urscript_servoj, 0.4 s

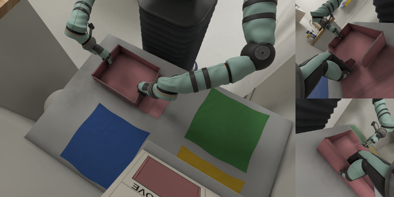R joints 22 31 -23 93 97 -95 -35, 405 -159 827, 0 0 -100, 0 100 0, 3, tips 12 34 102, 16 50 105, 2 49 105. L joints 56 43 -70 83 111 -54 -38, 461 94 845, 0 0 -100, -4 100 0, 0, tips 10 -38 102, 19 -41 105, 3 -42 106. Torso joints 315. Base. Camera 718 282 1598, -30 -21 -93, -51 86 -3
servoj([0.3778, 0.5399, -0.4011, 1.6249, 1.7000, -1.6604, -0.6082]) # right
rq_move(246) # right
set_thumb([0.012, 0.034, 0.102]) # right
set_index([0.016, 0.050, 0.105]) # right
set_middle([0.002, 0.049, 0.105]) # right
servoj([0.9697, 0.7523, -1.2257, 1.4475, 1.9391, -0.9408, -0.6550]) # left
rq_move(255) # left
set_thumb([0.010, -0.038, 0.102]) # left
set_index([0.019, -0.041, 0.105]) # left
set_middle([0.003, -0.042, 0.106]) # left
set_torso([0.315])
set_base([0.000, 0.000, 0.0000])

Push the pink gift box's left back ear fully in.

servoj([0.3778, 0.5385, -0.4019, 1.6211, 1.6971, -1.6595, -0.6103]) # right
rq_move(254) # right
set_thumb([0.015, 0.062, 0.086]) # right
set_index([0.017, 0.028, 0.095]) # right
set_middle([0.004, 0.036, 0.098]) # right
servoj([1.0070, 0.6642, -1.2511, 1.4167, 1.8777, -0.9205, -0.5745]) # left
rq_move(254) # left
set_thumb([0.010, -0.038, 0.101]) # left
set_index([0.018, -0.040, 0.104]) # left
set_middle([0.002, -0.041, 0.105]) # left
